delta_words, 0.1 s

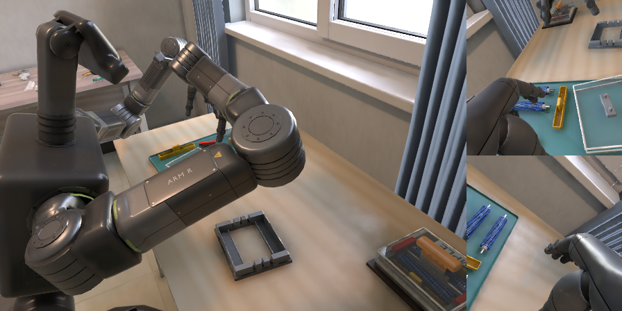R -18 417 778, 0 100 0, 91 0 41, 96, tips 15 -12 123, 21 106 124, 4 106 125, -13 107 122, -28 104 102. L -133 462 997, -6 96 -28, -87 9 48, 96, tips 15 12 123, 24 -105 124, 6 -106 125, -10 -40 66, -22 -39 60. Base. Camera 600, -5 53 85, 100 9 0

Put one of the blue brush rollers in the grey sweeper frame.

R right 0 L right 43 down 4 near 13 tipaway 1 cw 9 tipright 3t500500500i500500500m500500500r500500501l500501501 B500500500
